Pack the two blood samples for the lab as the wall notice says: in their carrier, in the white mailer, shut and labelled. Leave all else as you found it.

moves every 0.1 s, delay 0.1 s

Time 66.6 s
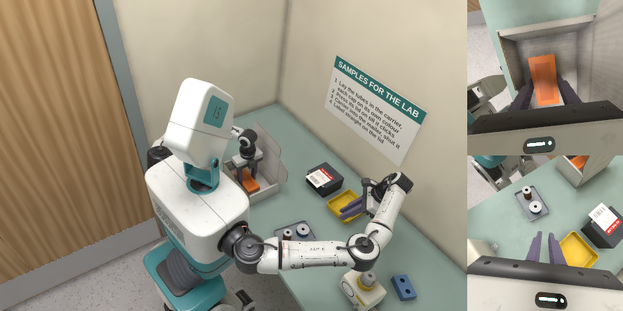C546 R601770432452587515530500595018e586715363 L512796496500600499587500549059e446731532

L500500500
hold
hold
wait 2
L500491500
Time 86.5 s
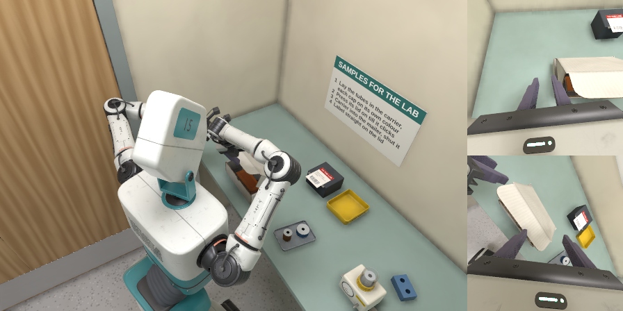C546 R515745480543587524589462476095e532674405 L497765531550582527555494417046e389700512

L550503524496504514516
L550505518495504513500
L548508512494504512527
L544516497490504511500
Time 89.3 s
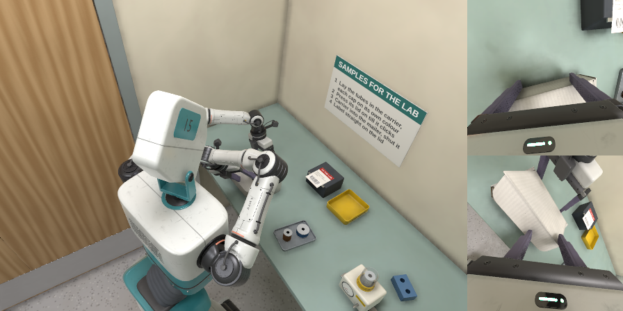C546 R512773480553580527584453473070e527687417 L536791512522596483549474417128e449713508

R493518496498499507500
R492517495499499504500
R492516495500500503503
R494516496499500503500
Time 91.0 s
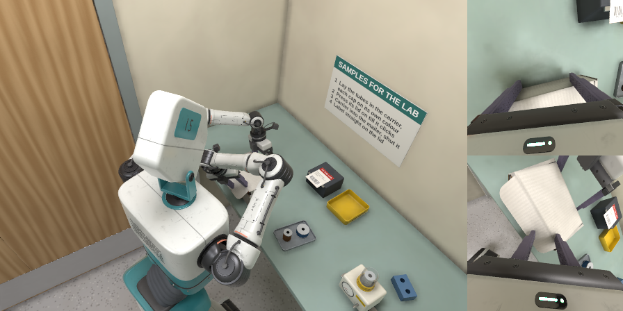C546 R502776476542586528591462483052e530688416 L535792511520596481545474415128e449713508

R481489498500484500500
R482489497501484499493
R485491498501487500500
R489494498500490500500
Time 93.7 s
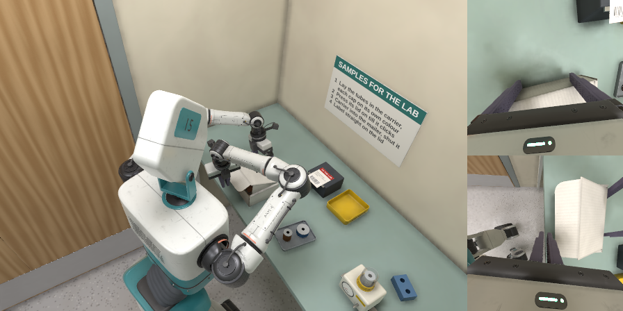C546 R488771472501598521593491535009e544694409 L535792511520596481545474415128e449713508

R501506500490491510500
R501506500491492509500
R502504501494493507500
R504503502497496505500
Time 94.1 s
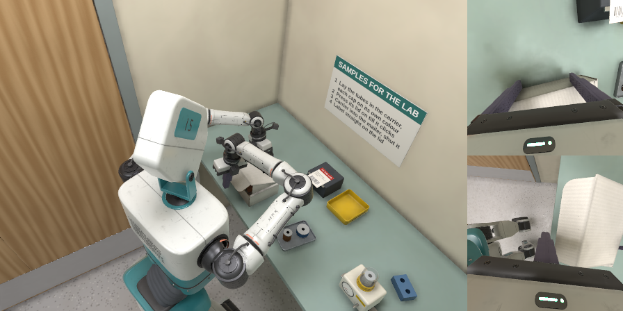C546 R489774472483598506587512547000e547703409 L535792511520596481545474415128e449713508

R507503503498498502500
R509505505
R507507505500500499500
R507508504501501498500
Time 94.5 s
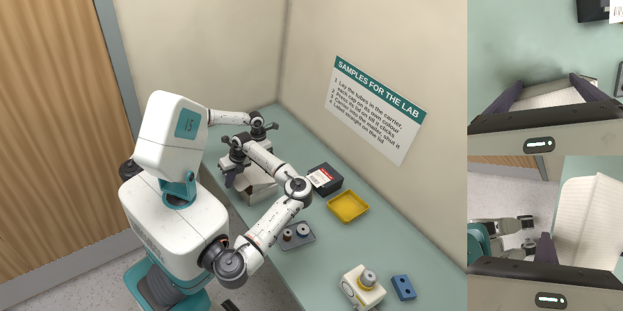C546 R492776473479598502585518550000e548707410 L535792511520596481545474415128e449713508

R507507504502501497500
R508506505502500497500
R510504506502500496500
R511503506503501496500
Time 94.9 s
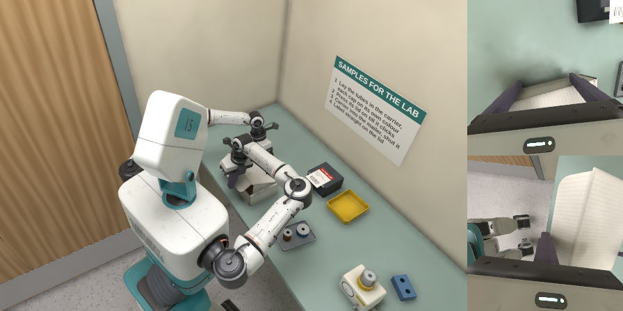C546 R495779475483598504586513550000e548707410 L535792511520596481545474415128e449713508

R510501506503501496500
R510500506503501495500
R506500504
hold
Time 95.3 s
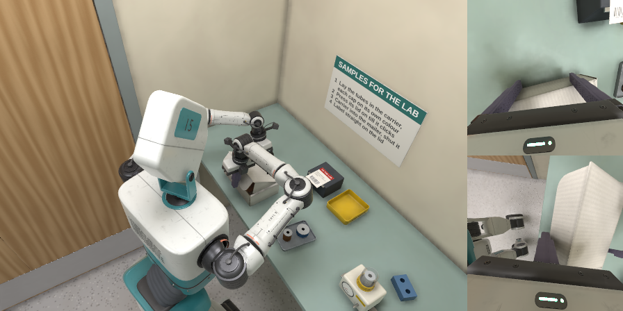C546 R499779477488599507587507549000e548706409 L535792511520596481546474415128e449713508

R501500501
hold
hold
hold
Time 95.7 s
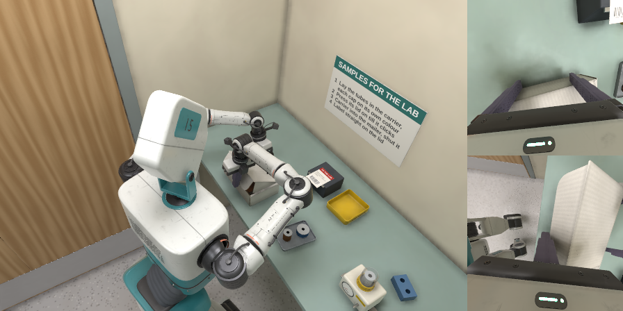C546 R499779477489599508587506549000e548706410 L535792511520596481546474415128e449713508

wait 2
R505500503501500498500
R509499505502500496500
R511499507503501495500
R511500507504501494500
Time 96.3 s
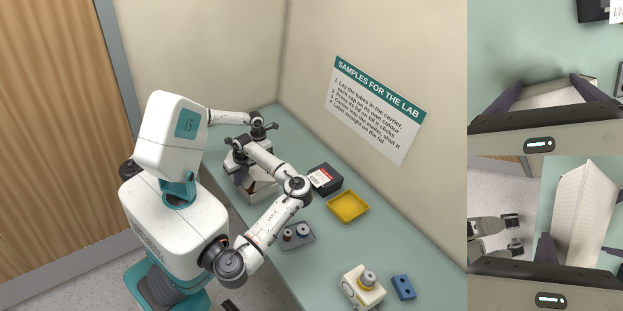C546 R502779479494599510587500549000e547704410 L535792511520596481546474415128e449713508

R512501507504501493500
R513500508504501493500e496491501
R513500508504501492500
R512501507505501492500
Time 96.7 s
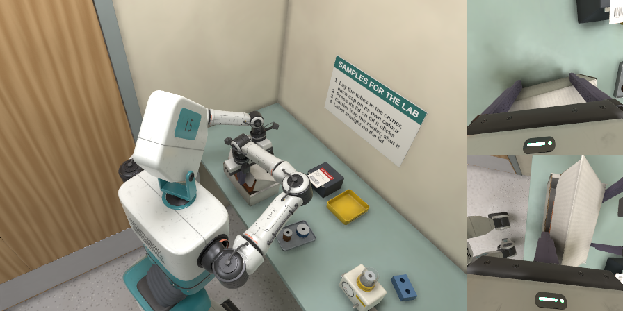C546 R507779482504599516587488548000e546701410 L535792511520596481546474415128e449713508

R509501506504501493500
R508501504503501495500
R505500503502501497500
R502500501
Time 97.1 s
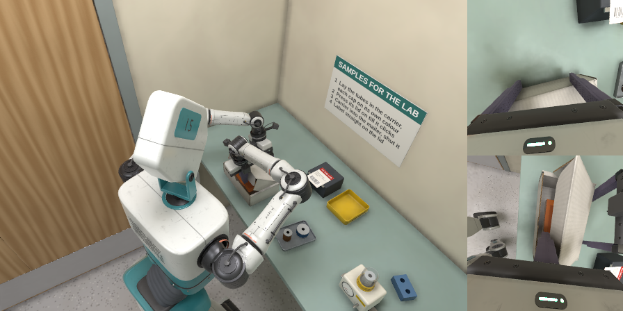C546 R510779484512597520586480546000e545699410 L535792511520596481546474415128e449713508

R496499497
R490498494
R487497492
R487495492
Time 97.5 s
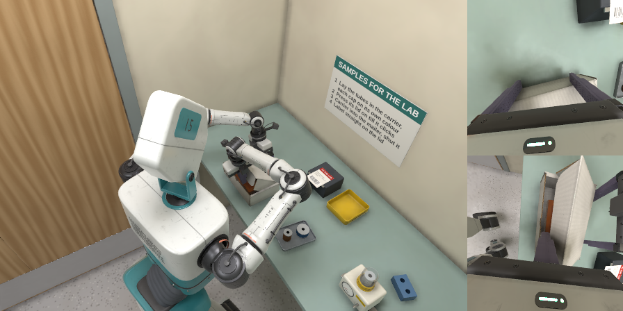C546 R507779482512597521587479546000e545699410 L535792511520596481546474415128e449713508

R488490493
R490484495
R492475496
R495468498
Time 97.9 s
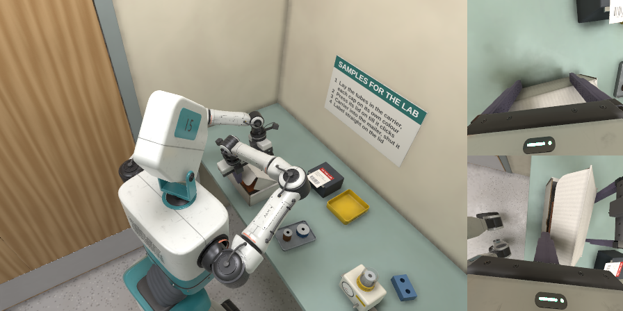C546 R503773479512597521587479546000e543696410 L535792511520596481546474415128e449713508

R498464499
R502467501
R511481508500500499500
R520495514501500498500
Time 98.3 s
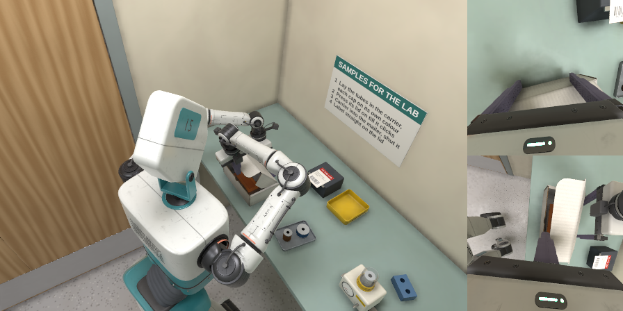C546 R504759480513597521586479546000e542689408 L535792511520596481545474415128e449713508

R524503517
R524504517501501499500
R521504515501501499500
R518503514
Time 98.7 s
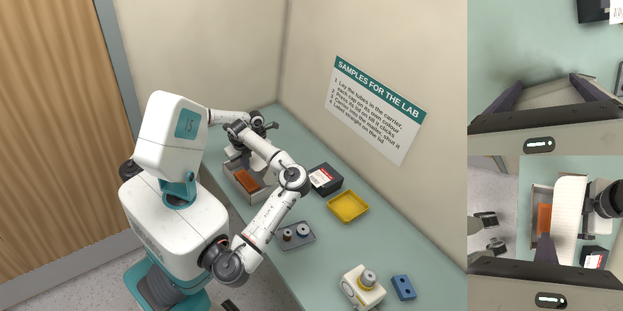C546 R513760486514597521586478545000e543692408 L535791512520596481545474415128e449713508

R512501510502500498500
hold
hold
hold
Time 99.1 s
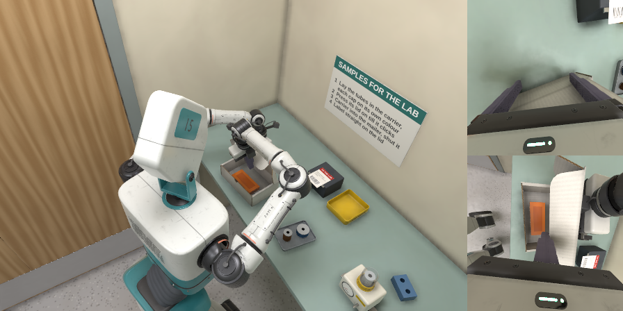C546 R515761488515596521586476545000e543692409 L535791511518596479545473415128e450713507

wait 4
R495498499501500500500 L505502502
R488498493 L509499506503499498487
R482499488 L508492510
R478500484 L503483513502499499462
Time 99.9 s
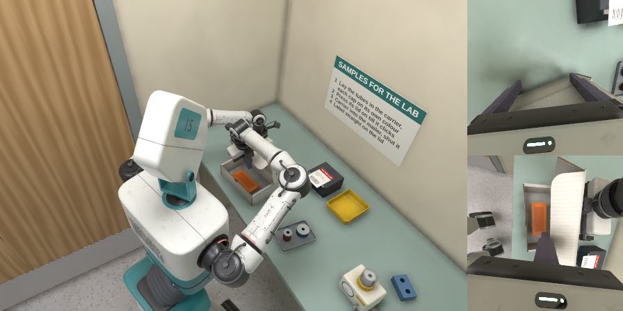C546 R513760487515596522586476545000e543692408 L536791512519596479545473415128e452714506

R476501483 L497475515
R479501482e497492498 L491470516500500499460
R488500479500499503500e508494489 L483470519498499499471
R499500474500497507500 L476475520497498499471
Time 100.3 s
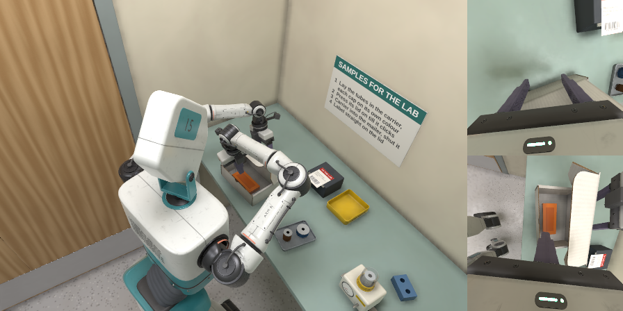C546 R504761480516596523586475545000e542689408 L535781518520596481545474415078e451710507

R512500471501495510500 L471480523496497499500e474490511
R521501469501494511500 L467484524495496499482
R525500469501493512500 L465485524494496499500
R525500470500493512500 L464485523494496499483
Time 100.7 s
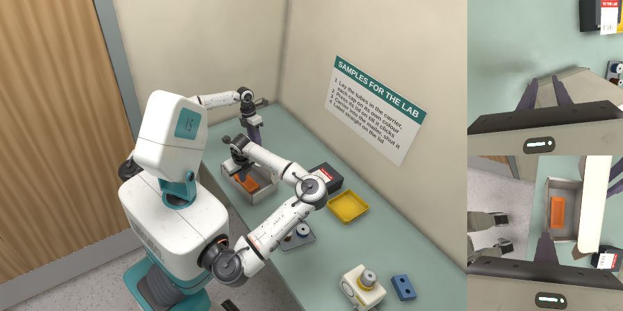C546 R508760467502597525585485550000e556691394 L523771528523594476549468419030e440706511

R528500474501494511500 L464485522494496499500
R529500480502495509500 L463487517494497499495
R531501490503497507500 L464491504496497500500
R532502501503499505500 L466494490498498500494
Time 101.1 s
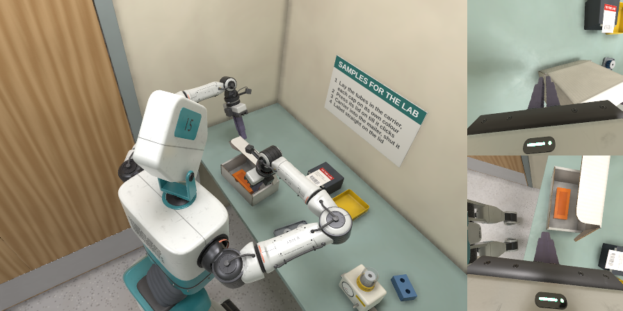C546 R520760456484595527582497558000e568700373 L507765537526592469552460425007e428706515

R532502507503500504500 L468497482
R531502509504500503500 L471498479
R527502509504500503500 L476499482
R521501507503500502500 L483499486e480497498
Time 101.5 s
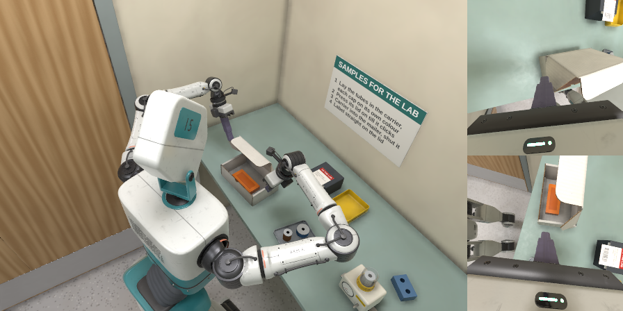C546 R535761458476591533581500559000e572708364 L492763530527591469554459426000e406705516

R511501504 L491500493
hold
hold
R500500500
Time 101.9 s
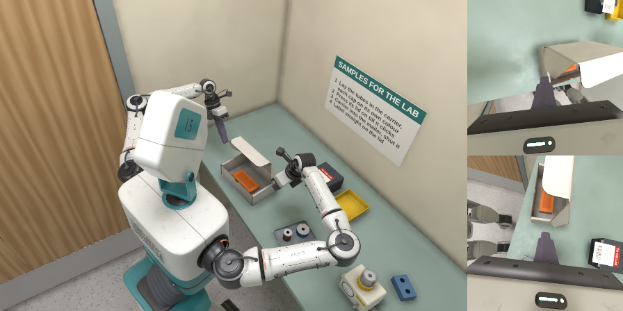C546 R539762460475590535581500559000e572709363 L488763528527591469554459426000e403704516

hold
hold
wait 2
R503500509500499500500 L506499503499500501500
R505500518e497498517 L513497506498500502500
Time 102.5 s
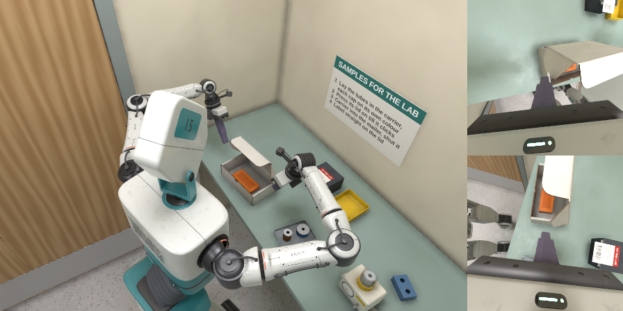C546 R539761460475591535581499559000e572709363 L489763528527591468554459427000e403704516

R505501526e495496524 L519497507
R504501528 L521497504499500500500
R497501519500500500500 L514499497
R491502509 L505501491
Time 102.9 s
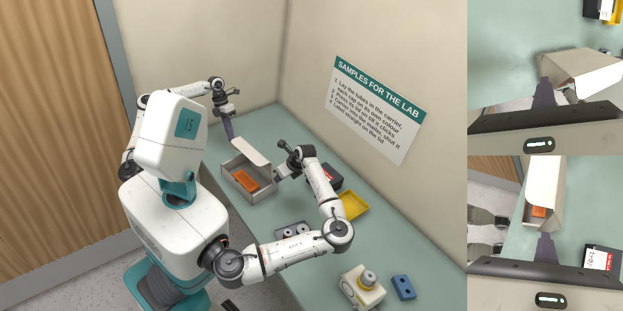C546 R540762471475591534580500560000e569708374 L497762529525591466554457428000e414703516

R488502505 L501502488
R487502505 L501502487
R488502507 L503502487
R490502508 L505502487
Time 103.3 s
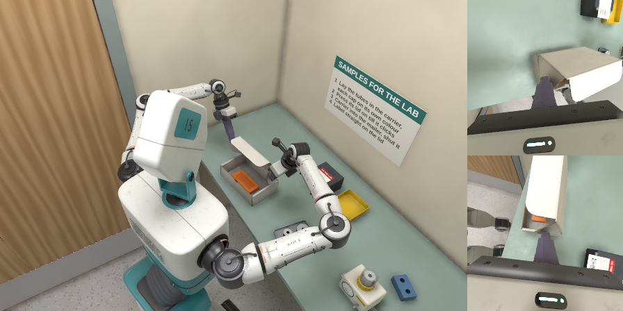C546 R535763473475591534580500560000e568708377 L498763524525591466554458427000e412703516

R492502507 L505502489
R493502504 L502503492
R493504501 L499504494
R493506498 L497506494
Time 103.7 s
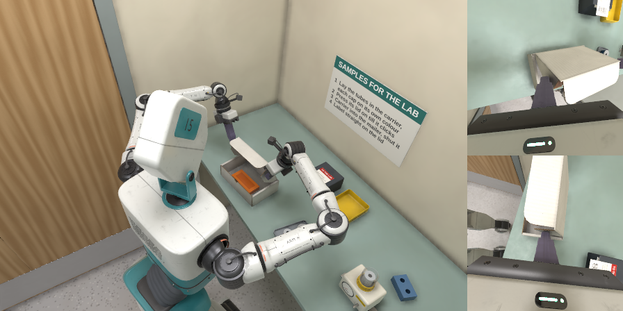C546 R532764475475591534580500560000e568708380 L498764520525591466554458427000e411703516

R494508496 L495508494
R494509496 L494510494
R494510496 L494511495
R494510496 L494511495
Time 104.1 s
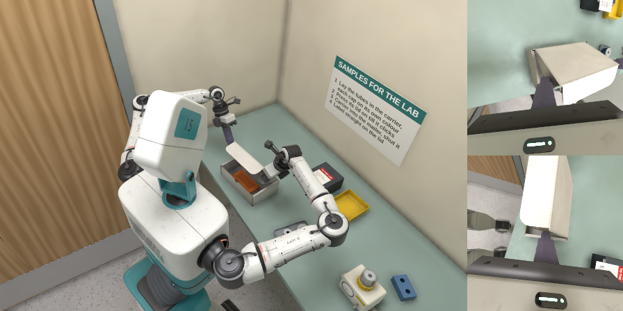C546 R530768473475591534580500560000e568710379 L496768518525591466554458427000e408705517

R495510496 L495511496
R495510497 L496511496
R496509498 L497510497
R497507498 L497508498
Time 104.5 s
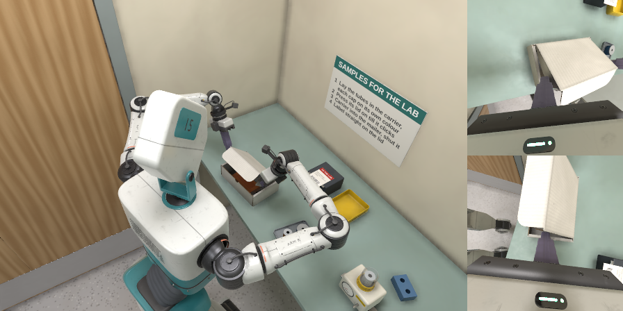C546 R527772472475591534580500560000e569711378 L494772517525591466554458427000e405707517

R501504497 L497505502
R504501495 L496502505
R507499492 L494498509
R508496489 L492495511
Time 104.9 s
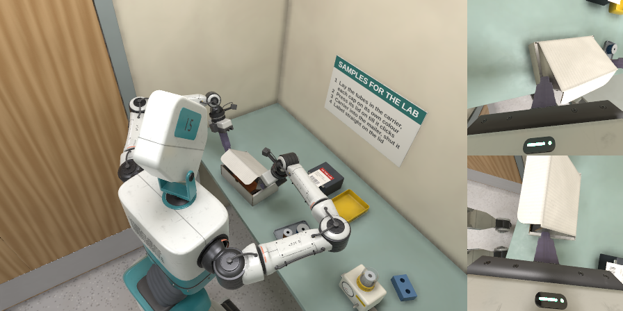C546 R529773470475591534580500560000e570712375 L492773519525591466554458427000e404707517

R508490489 L492489511
R507484491 L493485509
R505484493 L495485507
R503488496 L497488504
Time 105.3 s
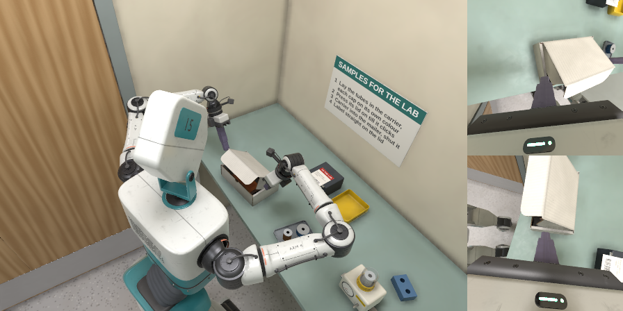C546 R532767466475590534580500560000e571710371 L489767523526591466554458427000e403706516

R502494498 L499493502
hold
hold
hold
hold
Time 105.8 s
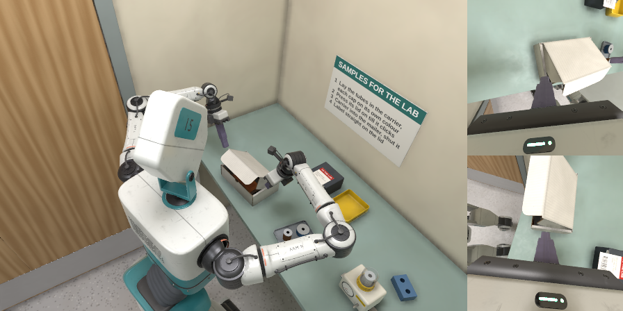C546 R532766465475591534580500560000e571709370 L489766523525591466554458427000e403706516

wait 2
R496496498501502498510 L506499506501500501510
R493491496502505497515e499487495 L514497513502500502527
R490484494503509494500 L524496520503500502500e535492500
R486480492503512492522 L532498524505500502540e544492498
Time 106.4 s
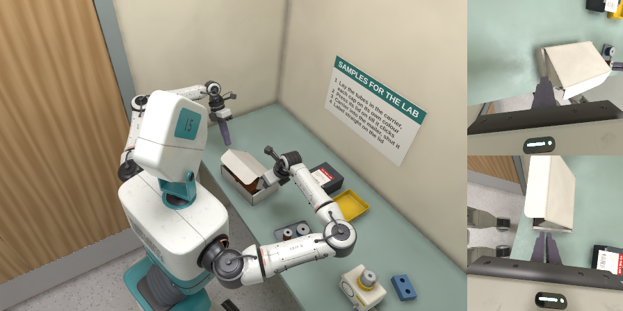C546 R530762463482591538584494553015e570704368 L495765528523592468555460427019e411704516

R483477491503513491500 L539506518506500502533
R483478491503514491513 L544518509507500501537
R485483496504515491500 L545526500507499500500
R486489502504515491514 L544528495507499499526
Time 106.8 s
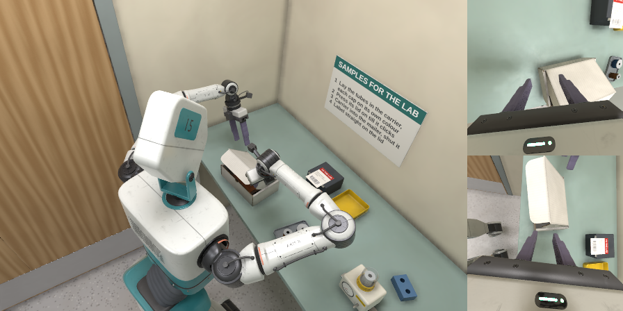C546 R522753460504589545592479534041e566692371 L513771532521595476556468424077e431705514

R487494506504514491500 L541529491507499499500
R487497508504514491514 L537528488506500499515
R488499509504515491500 L529525483504500499500
R488499510504515491513 L521521479502500499512
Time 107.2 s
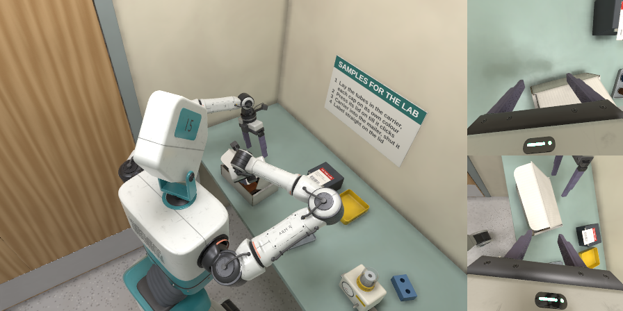C546 R518751463523585547593466515069e559685381 L527781528522596483556473421113e442709511

R487498510504515490500 L515518475
R488497508504514490512 L511516475501500500503
R489498508504513491500 L506513480
R490499508504511493500 L501509486
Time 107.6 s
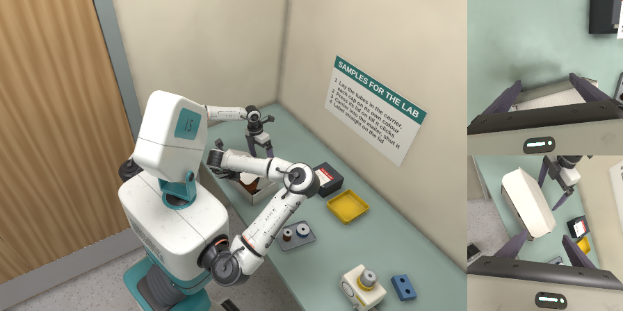C546 R512750468548577543587452490094e541677400 L533789517522596485556475421128e446711509

R492503512502507495500 L497506490
R496508515501504498500 L495504493
R500510515 L497502496
R502510513500500500503
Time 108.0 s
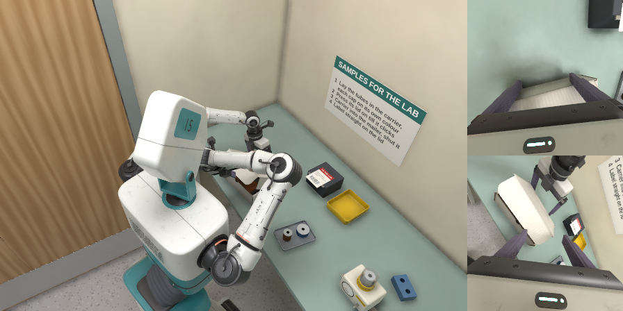C546 R510753473554573541584448482094e533678408 L532791514522596485556475421128e444711510

R504511510
R505511507
R505510504501500499500
R505510503502500498500
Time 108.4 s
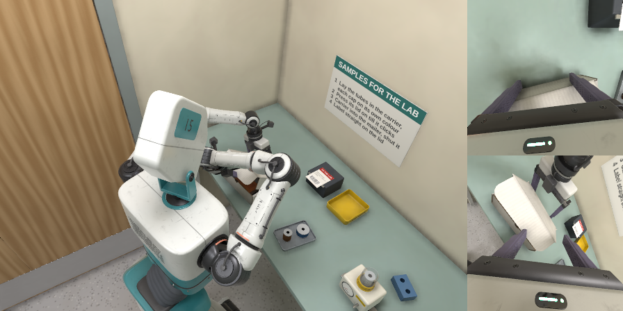C546 R512757477555573541583447482097e533681410 L532791514522596485556475421128e444711510

R505511504
R506511504501500499497e499503503
R506511505e499502502
R506510506500500500490
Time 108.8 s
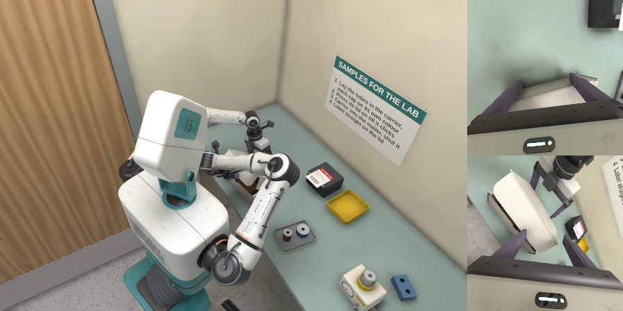C546 R514762478556571542582446481094e532682411 L532791514522596485556475421128e444711510

R506510506
R506509506499500501500
R504506504
hold
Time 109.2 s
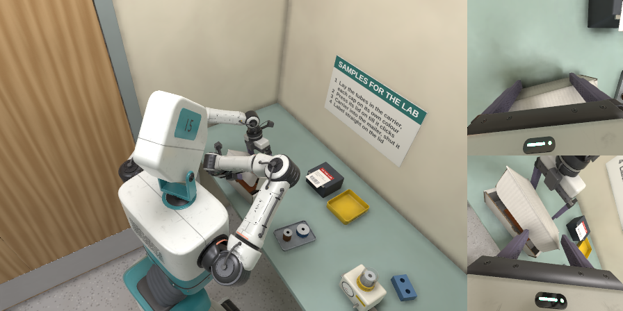C546 R516766480555572542583447482087e534685412 L532791514522596485556475421128e444711510

R501500501
hold
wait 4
R502504504499500500489
R504508506498500502481
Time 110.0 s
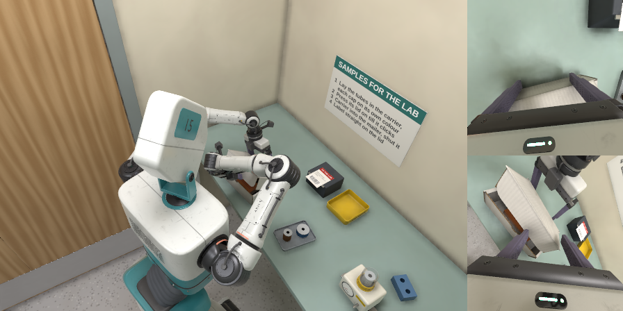C546 R516766481555572542583447482087e534685412 L532791514522596485556475421128e444711510

R503512506497501504500
R500515503496501505500
R496516500496500505500
R494516497496500506500
